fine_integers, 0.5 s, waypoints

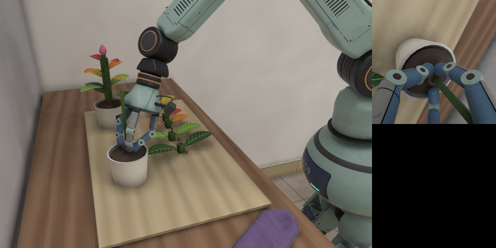R 566 23 112, 30 36 -88, 91 15 38, 21, tips 0 -8 147, 7 4 147, -34 19 147. Base. Camera 496 677 499, -9 -89 -45, -100 10 0
56575,2259,11244,18868,23763,7562,2122,0,-815,14709,744,430,14669,-3398,1930,14658,0,0,0

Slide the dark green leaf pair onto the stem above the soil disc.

50559,-2484,13745,19344,22862,7462,1983,0,-746,14684,684,377,14627,-3417,1927,14651,-1,1,0
